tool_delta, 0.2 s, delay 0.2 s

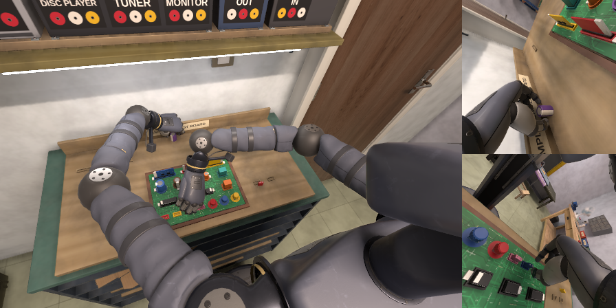R -65 670 301, -34 93 -10, 19 -4 -98, 5, tips 15 32 124, 16 61 126, 7 44 74, -10 40 66, -21 39 59. L -165 687 623, -14 91 40, -94 1 -34, 21, tips 15 -21 125, 15 -72 126, 6 -43 74, -10 -40 66, -21 -39 60. Camera 739, 8 78 62, 99 -11 0

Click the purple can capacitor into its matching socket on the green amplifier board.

R497503501510512530500t500500500i500500500m500500500r500500500l500499501 L500500500500500500499t500500500i500501500m500500500l500500500
